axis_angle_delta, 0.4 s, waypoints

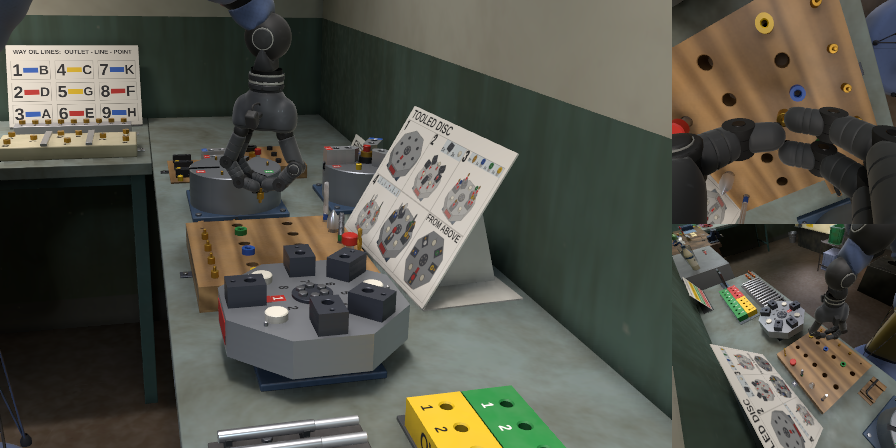R 525 -526 968, -2 4 -100, -60 80 5, 0, tips 0 -11 158, 15 10 160, -15 6 159. Camera -167 -1609 1356, 59 74 -33, 79 -61 3

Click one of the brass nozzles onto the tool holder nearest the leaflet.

position: 0.8 -10.3 0.4; rotation: -0.98 0.19 -0.06 0.9; thumb: 0.0 0.3 -0.2; index: 0.0 -0.3 -0.2; middle: 0.0 0.0 0.0
